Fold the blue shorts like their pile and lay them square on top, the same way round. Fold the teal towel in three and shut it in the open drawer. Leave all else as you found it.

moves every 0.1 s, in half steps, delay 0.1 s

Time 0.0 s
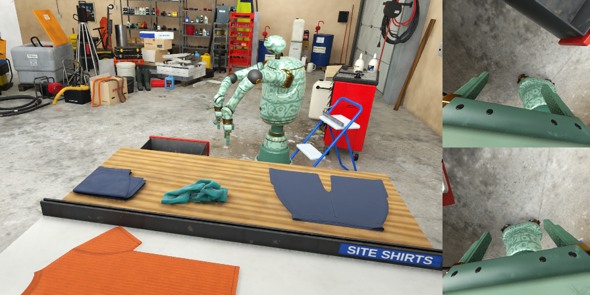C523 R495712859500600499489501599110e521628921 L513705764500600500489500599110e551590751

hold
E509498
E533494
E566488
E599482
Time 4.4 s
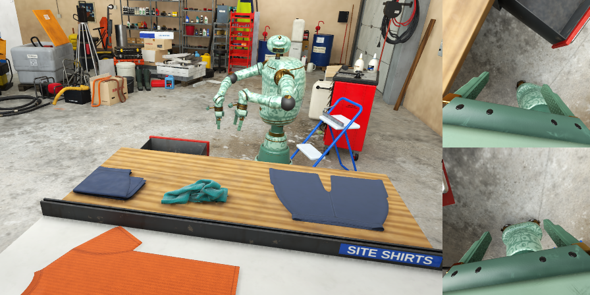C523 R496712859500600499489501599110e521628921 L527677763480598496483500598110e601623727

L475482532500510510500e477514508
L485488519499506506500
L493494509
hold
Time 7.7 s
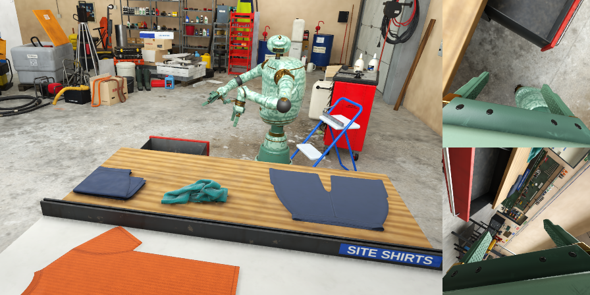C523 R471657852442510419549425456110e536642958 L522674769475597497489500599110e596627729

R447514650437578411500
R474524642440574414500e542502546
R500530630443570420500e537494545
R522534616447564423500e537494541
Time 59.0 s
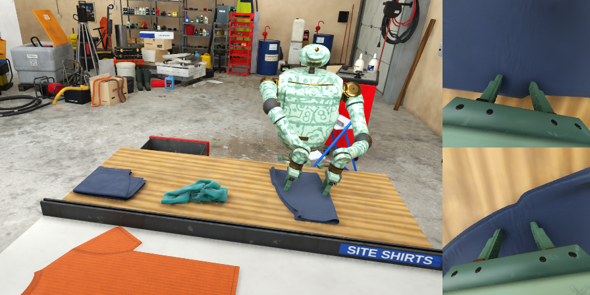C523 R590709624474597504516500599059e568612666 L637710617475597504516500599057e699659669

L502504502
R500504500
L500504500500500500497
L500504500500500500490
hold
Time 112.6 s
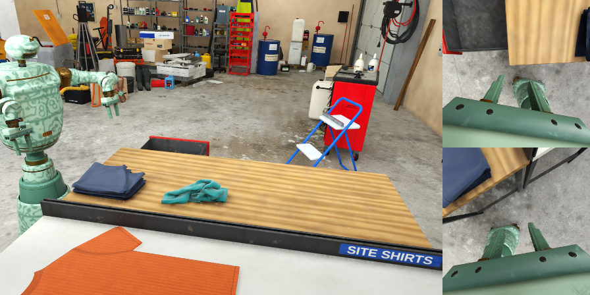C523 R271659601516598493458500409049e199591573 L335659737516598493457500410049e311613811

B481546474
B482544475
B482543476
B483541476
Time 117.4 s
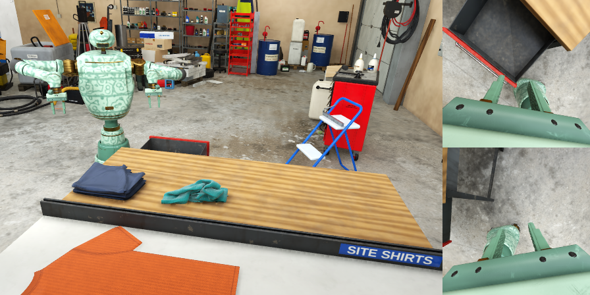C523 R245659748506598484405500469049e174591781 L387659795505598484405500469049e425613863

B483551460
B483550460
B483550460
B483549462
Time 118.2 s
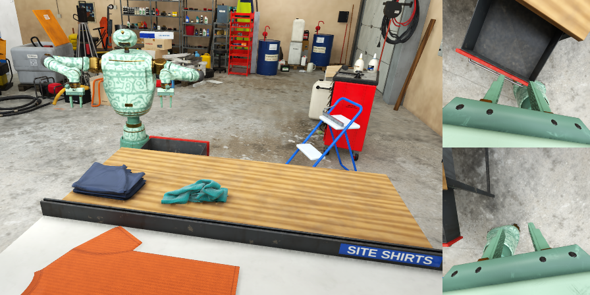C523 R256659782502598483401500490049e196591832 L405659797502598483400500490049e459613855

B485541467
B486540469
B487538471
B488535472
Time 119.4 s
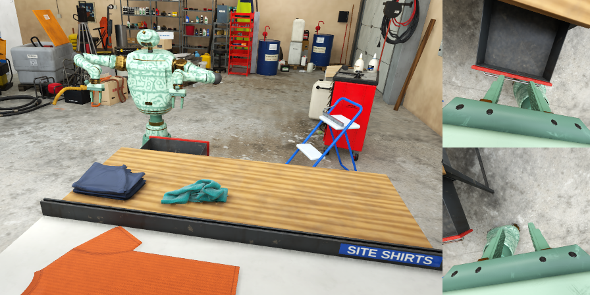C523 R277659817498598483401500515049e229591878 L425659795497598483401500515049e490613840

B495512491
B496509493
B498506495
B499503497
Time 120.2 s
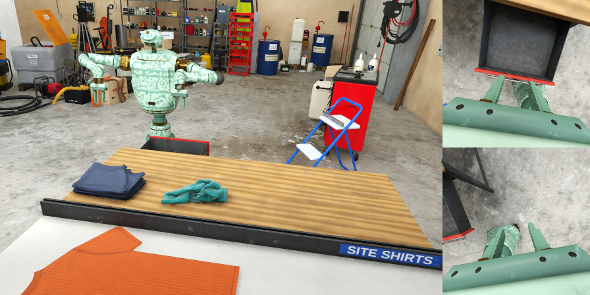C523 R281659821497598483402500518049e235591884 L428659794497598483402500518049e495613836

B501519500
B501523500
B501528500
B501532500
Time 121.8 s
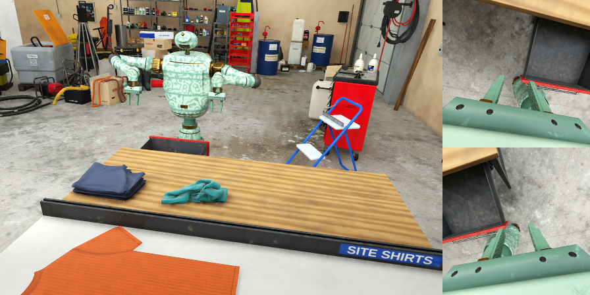C523 R348659807497598483402500518049e303591870 L496659780497598483402500519049e562613822

B502563500
B502564500
B502563500
B502563500
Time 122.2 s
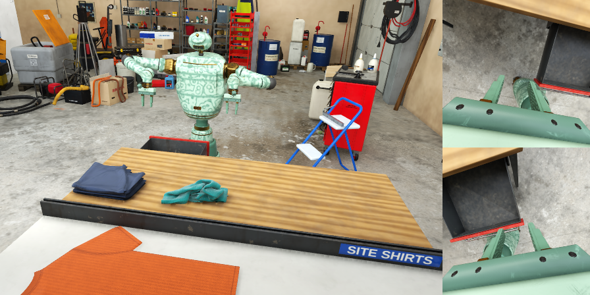C523 R374659801497598483402500518049e329591864 L522659774497598483402500519049e588613816

B501561500
B501560500
B502558500
B502556500
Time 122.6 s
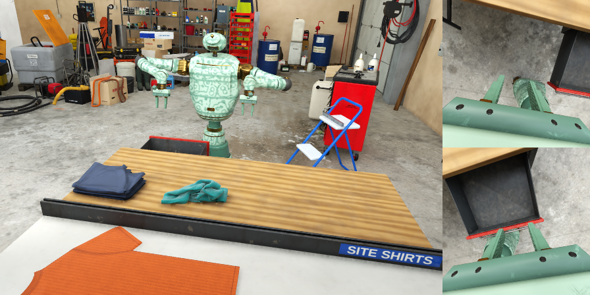C523 R400659796497598483402500518049e354591859 L547659769497598483402500519049e613613811

B502553500
B501550500
B501548500
B501545500
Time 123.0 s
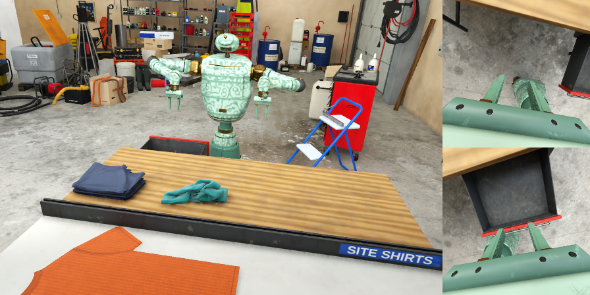C523 R422659791497598483402500518049e376591854 L569659764497598483402500519049e635613806

B502540500
B501536500
B501532499
B501528499
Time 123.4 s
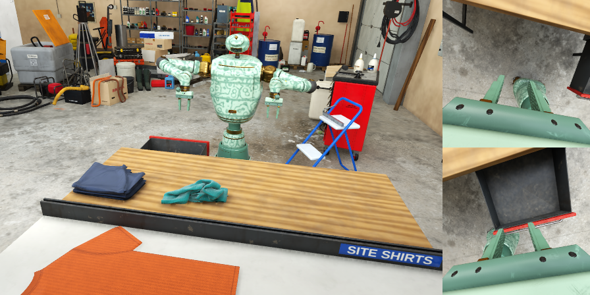C523 R439659787497598483402500518049e394591850 L586659760497598483402500519049e653613802

B501523500
B500519501
B500514500
B500509500
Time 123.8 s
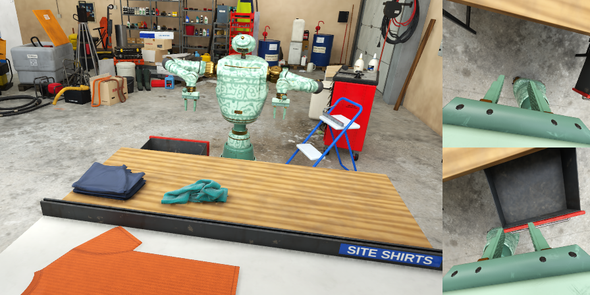C523 R449659785497598483402500518049e404591848 L597659758497599483402500519049e663613800

hold
hold
hold
hold
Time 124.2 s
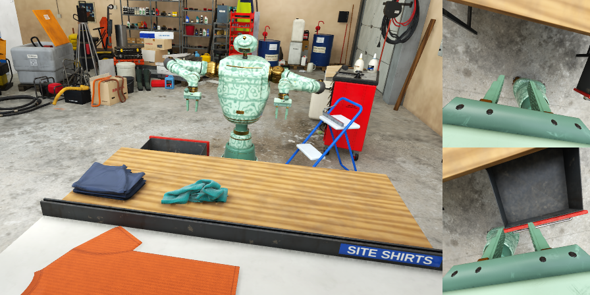C523 R451659785497598483402500518049e406591848 L599659758497598483402500519049e665613800

B501500500
B504500500
B506500500
B508500500
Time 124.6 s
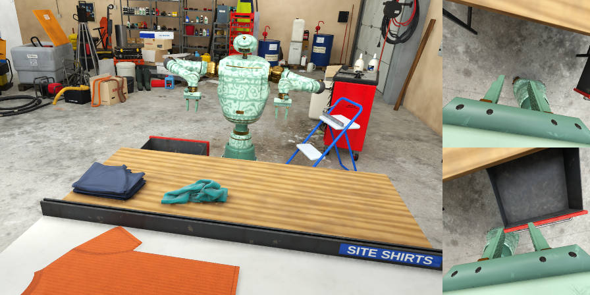C523 R451659785497598483402500518049e406591847 L599659757497598483402500519049e665613799

B510500501
B512500501
B514500501
B517500501
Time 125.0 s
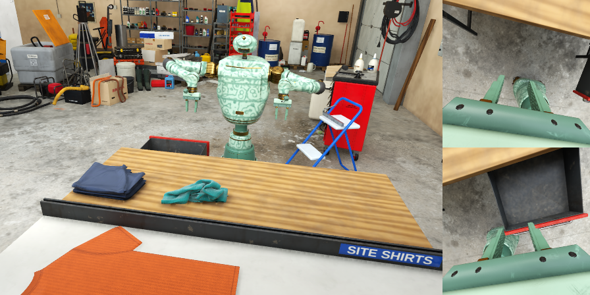C523 R451659781497598483402500518049e405591843 L598659754497598483402500518049e664613795

B519500501
B520500501
B521500501
B523500501
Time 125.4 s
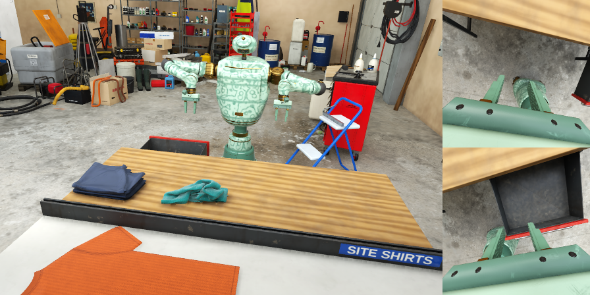C523 R449659772497598483402500518049e404591835 L597659746497598483402500518049e663613788

B525500501
B526500501
B528500501
B529500501
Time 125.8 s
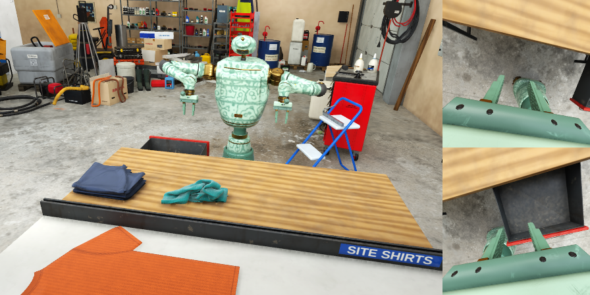C523 R448659762497598483402500517049e402591824 L595659736497598483402500518049e661613778

B530500502
B530500502
B531499502
B532499501
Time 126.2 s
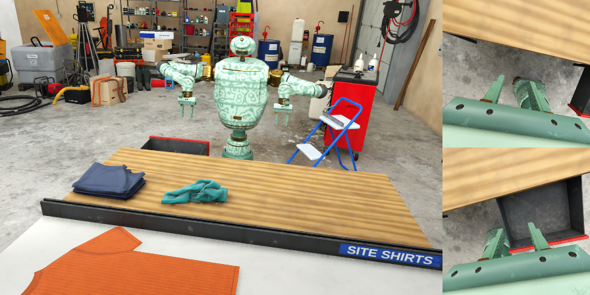C523 R446659749497598483401500517049e400591811 L594659724497598483402500517049e659613767

B533500501
B533500501
B534500502
B533500502
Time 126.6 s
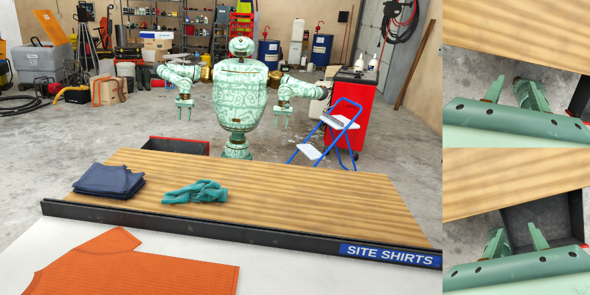C523 R444659737498598483401500517049e397591797 L592659712497598483401500517049e657613753

B534500502
B534500502
B533500502
B532500501
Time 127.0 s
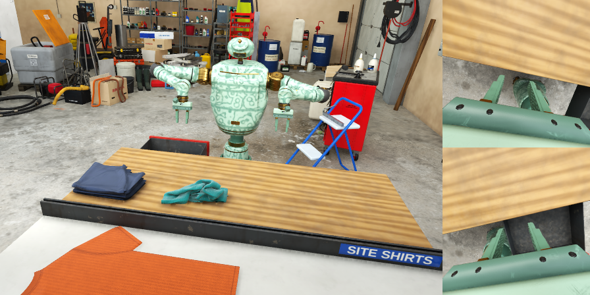C523 R442659721498598483401500516049e395591782 L590659697497598483401500516049e655613740

B531499501
B531499502
B530500502
B529500501
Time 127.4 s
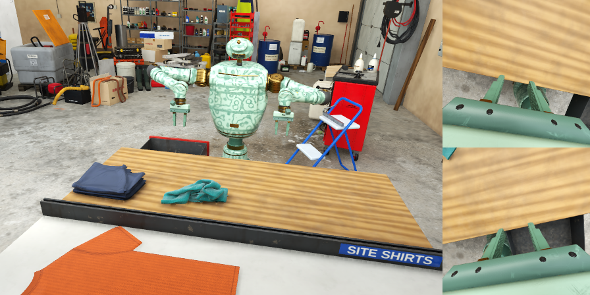C523 R440659709498598483401500516049e393591769 L588659685497598483401500516049e653613727

B528500501
B526500501
B525500501
B524500501
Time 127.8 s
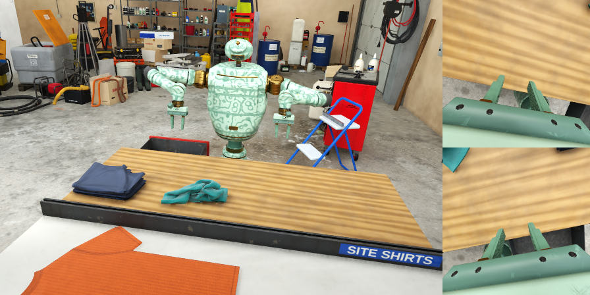C523 R438659695498598483401500515049e391591756 L586659672497598483401500516049e651613716

B522500502
B520500501
B519500501
B517500501
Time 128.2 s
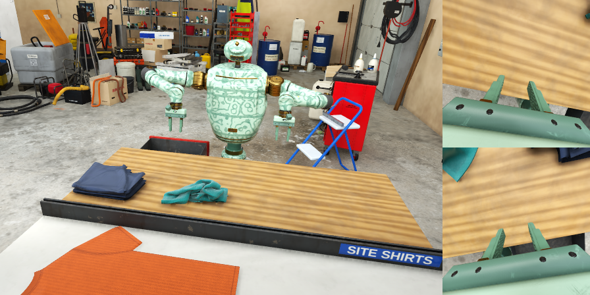C523 R437659685498598483401500515049e390591747 L585659663497599483401500515049e650613707

B515500501
B513500500
B510500500
B508500501
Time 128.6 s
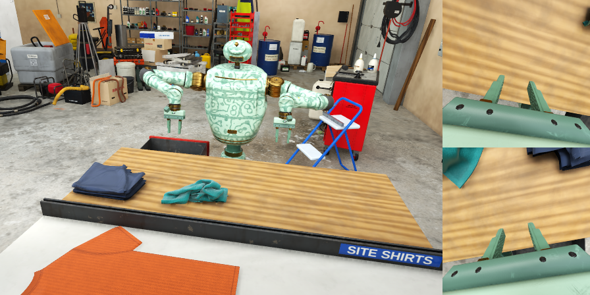C523 R436659679498598483401500515049e389591740 L585659656497599483401500515049e649613701

B507500501
hold
B502500500
hold
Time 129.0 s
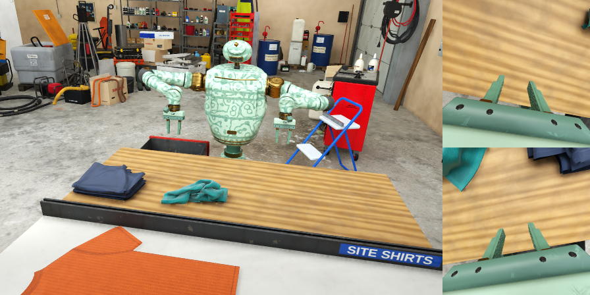C523 R436659676498598483401500515049e388591737 L584659654497599483401500515049e649613698

hold
hold
R500500500500494500500 L479506493500506500500
R498502500500486500500 L454512486498514500500
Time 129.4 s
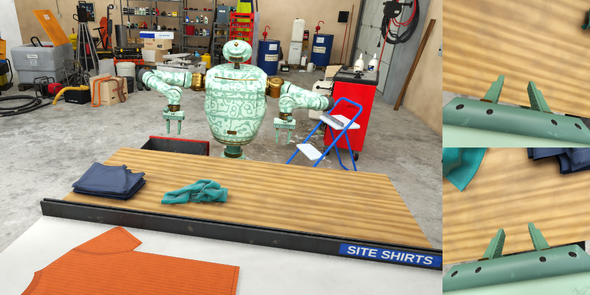C523 R436659676498598483401500515049e388591737 L584659654497598483401500515049e649613698

R496504501502478500500 L426518478498520500500
R494504501502474502500 L411522471498524502500
R494504501502472502500 L405524468498528502500
R496504503502470502500 L403524469498528502500
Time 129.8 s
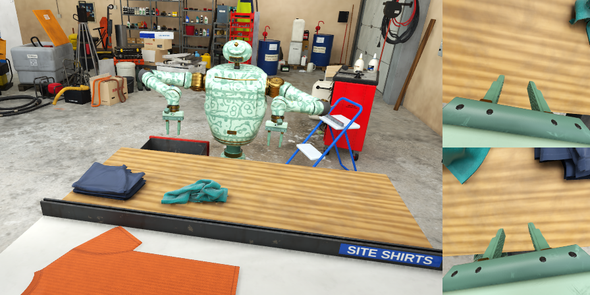C523 R435660676500599483400500500049e388593737 L571663649495598483404500528049e640618687

R496504503502470500500 L401524471496528503500
R494504501502472500500 L401524471496528503500
R494504501502472502500 L401524469496528503500
R496504501502470502500 L403524469498528502500
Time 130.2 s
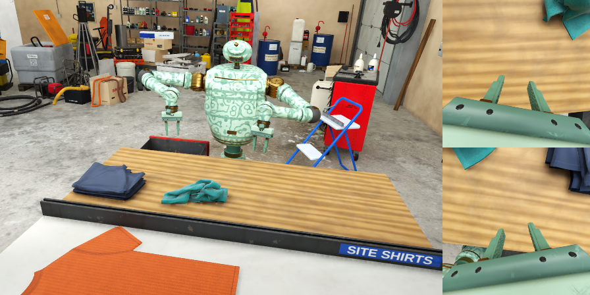C523 R434661676503599485402499479049e387594739 L550668643490598483412499547049e624625676

R496504503502470502500 L405524468498528502500e414536475
R496504503502472502497 L403526471496528503497
R494504501502472500500 L401526471496528503500
R494504501504470499500 L403526469496528503500
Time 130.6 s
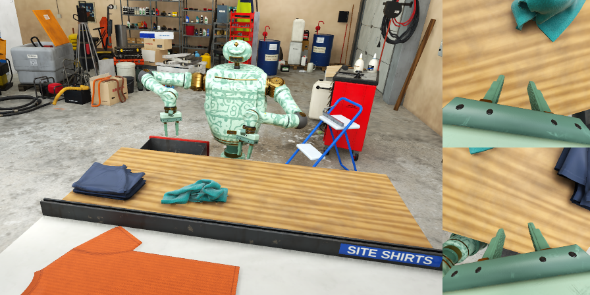C523 R433662676504599488409499459046e387595739 L530673636486598485423499564048e605632670

R494504503504470501500 L403524469497528504500
R496506503502472502500 L403524471497528504500
R496504503502472502500 L403524471496528503500
R494504501502472500500 L405524470496526503500
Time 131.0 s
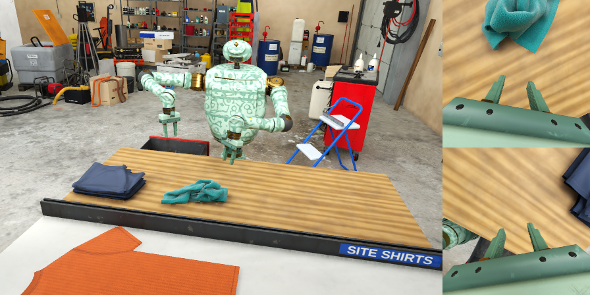C523 R432663676506599491420499440046e387596739 L509679630481597487438499578046e585635668

R494504501502474500500 L411522471496526503500
R496504501502476502500 L422520474496522503500
R498502502500480502500 L437516478496518503500
R498500502500486500500 L453512484496514503500
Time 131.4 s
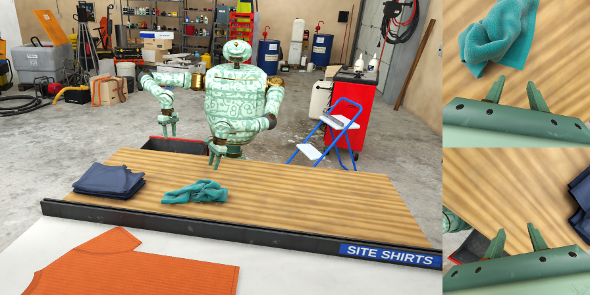C523 R431664676507600494433500426046e387596738 L490684624478597489454499589046e564633669

R498500502500492500500 L475506491498508502500
L491500495
hold
hold
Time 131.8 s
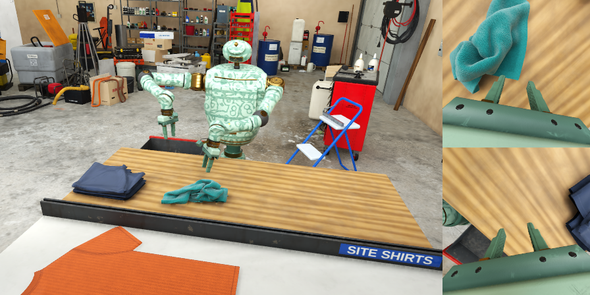C523 R431664676507600494439500421046e387597738 L484685622477597490460500591046e555630671

hold
hold
L498510500498500500500
L494522501496502501500
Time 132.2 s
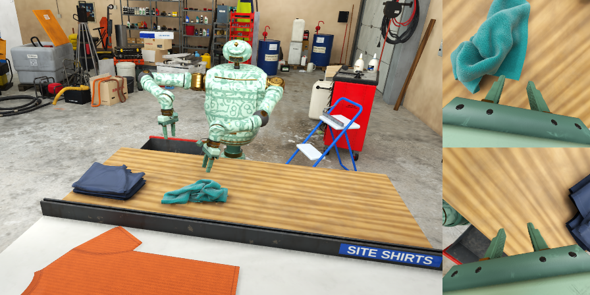C523 R431664676507600495439500421046e387597738 L484685622476597490459500591046e555631671

L490534503494504503500
L488542504494504503500
L492546501492504503500
L492546501492506503500
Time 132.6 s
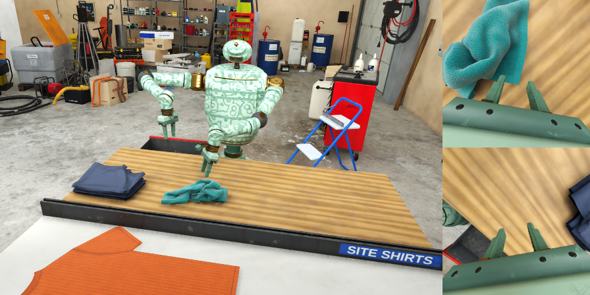C523 R431664676507600495439500421046e387597738 L482693622475596487462503592046e553633673

L496546501494504501500
L498546500496502501500
L500546502
L502546502
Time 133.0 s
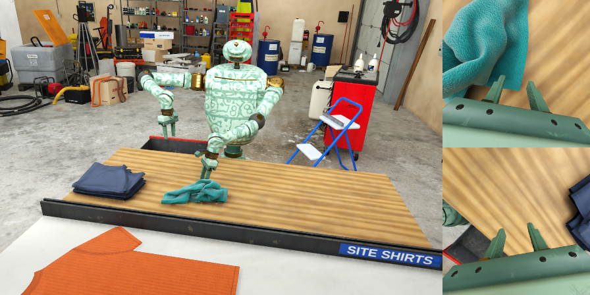C523 R431664676507600494439500421046e387596738 L481702622474595484464506593046e551637676

L500536500
L500526500
L500512502
hold
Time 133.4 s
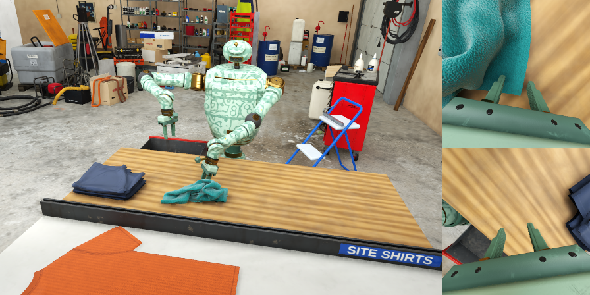C523 R431664676507600494439500421046e387596738 L481710622473595484464506593046e546637679

hold
L502502500500500500500
hold
L502504502
L500506502500500500494
hold
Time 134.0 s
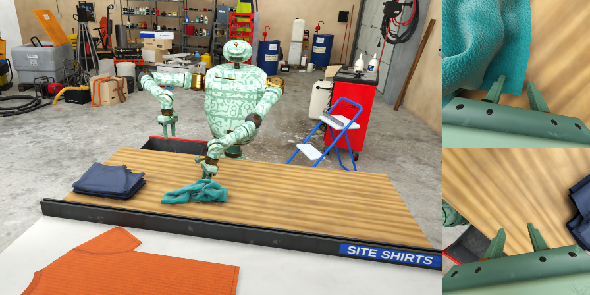C523 R431664676507600494439500421046e387596738 L481710622473595483464506593046e546638679

hold
hold
L502506502502500500496
hold
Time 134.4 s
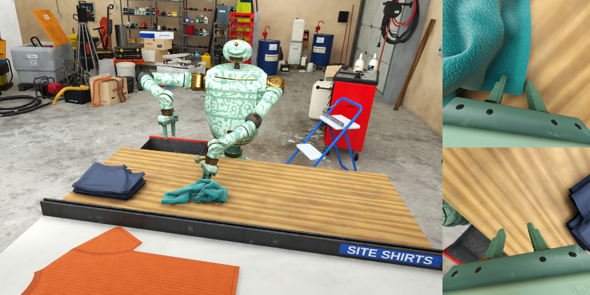C523 R431664676507600494439500421046e387597738 L481710622473595483465507593036e546638679

L502506502502500500497
hold
L500506502500500500497
hold
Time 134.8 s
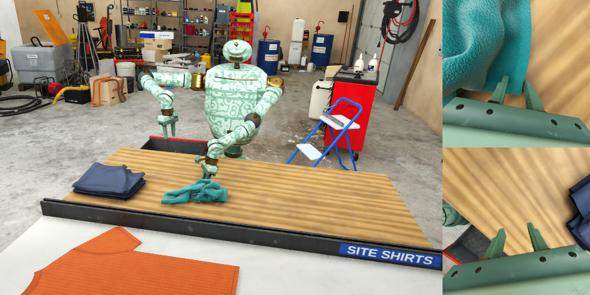C523 R431664676507600494439500421046e387597738 L481710622473595483465507593031e546637679

L503506504502498500495
hold
L503506504502500502495
hold
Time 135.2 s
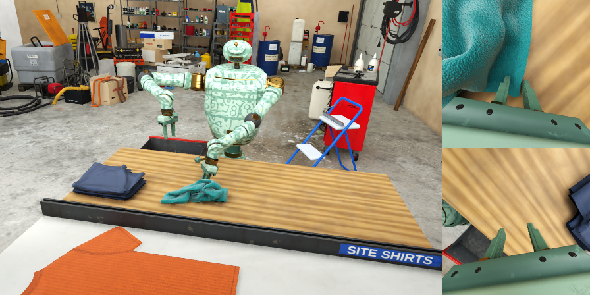C523 R431664676507600494439500421046e387597738 L481710622474595483464507593027e546637679

L501506504502500500495
hold
L501506504502500500491
L501506504502500500491
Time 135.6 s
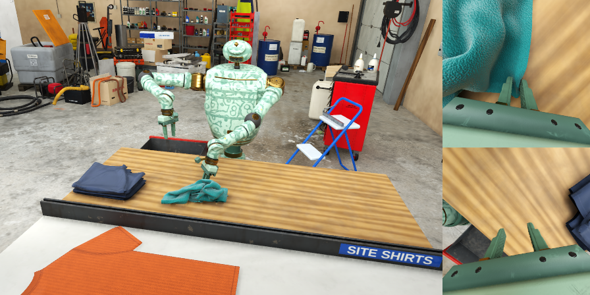C523 R431664676507600494439500421046e387596738 L481710622473595483464507593008e546637679

L503506504502500500495
hold
hold
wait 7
L506490511500498500500
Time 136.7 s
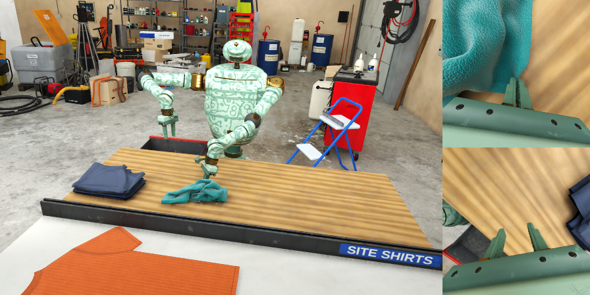C523 R431664676507600494439500421046e387597738 L481710622473595483464507593005e546637679

L513474522498496498500
R502498500 L525470535498494498500
L533476548497492496500e579528485
L538486559499488496500e573526490
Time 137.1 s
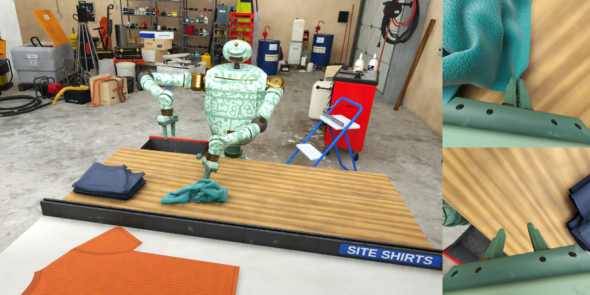C523 R431664676507600495439500421046e387597738 L483706626475595481462509592005e557642676

L543492563499486494500
L547496566499484494500
L550498570499484494500
L554498570499486494500
